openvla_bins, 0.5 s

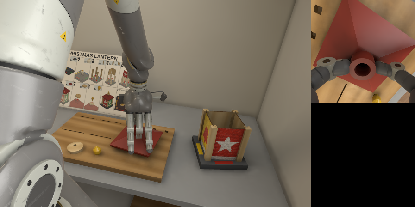R -67 103 779, -5 88 46, 15 47 -87, 32, tips 0 -30 157, 30 116 164, 0 26 160, -30 119 161. Camera 537, 5 -88 -46

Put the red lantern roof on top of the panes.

157 57 94 129 119 124 28 128 125 129 128 119 134 128 133 132 128 119 134
